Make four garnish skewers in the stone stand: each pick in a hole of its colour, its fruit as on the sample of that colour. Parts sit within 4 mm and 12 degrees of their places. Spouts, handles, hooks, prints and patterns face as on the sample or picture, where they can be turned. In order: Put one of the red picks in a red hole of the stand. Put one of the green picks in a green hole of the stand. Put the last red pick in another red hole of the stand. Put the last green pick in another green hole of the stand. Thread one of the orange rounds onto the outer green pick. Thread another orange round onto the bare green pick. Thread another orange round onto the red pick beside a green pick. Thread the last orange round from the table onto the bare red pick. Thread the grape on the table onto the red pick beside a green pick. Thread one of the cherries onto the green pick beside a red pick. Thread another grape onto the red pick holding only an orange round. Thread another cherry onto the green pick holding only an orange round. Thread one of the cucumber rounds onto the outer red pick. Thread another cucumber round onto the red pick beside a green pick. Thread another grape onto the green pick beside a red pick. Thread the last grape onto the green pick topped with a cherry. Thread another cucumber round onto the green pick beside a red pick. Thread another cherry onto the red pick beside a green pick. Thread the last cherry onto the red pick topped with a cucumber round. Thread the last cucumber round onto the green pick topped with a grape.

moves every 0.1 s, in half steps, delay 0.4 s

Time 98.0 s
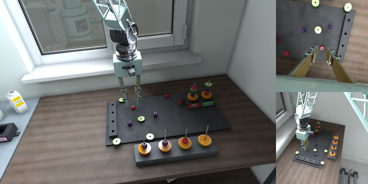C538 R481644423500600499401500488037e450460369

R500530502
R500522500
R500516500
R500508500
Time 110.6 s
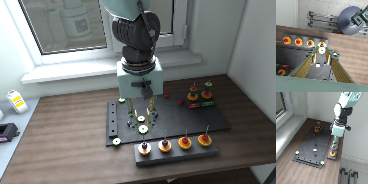C538 R494618356500600500401500488031e460426322

R500538500
R500550500
R500554500
R500550500
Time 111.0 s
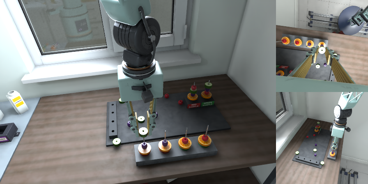C538 R494622356499600499401499488031e462428324

R500538500
R500526498
R500514498
hold
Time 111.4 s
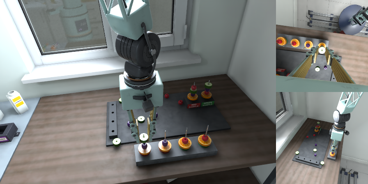C538 R495632356499600499401499488031e468437330

hold
R500504500500500500513
hold
hold
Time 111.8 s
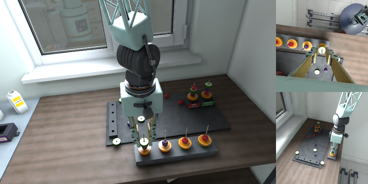C538 R495636356500600500401500488031e470439332

hold
hold
hold
R500490500
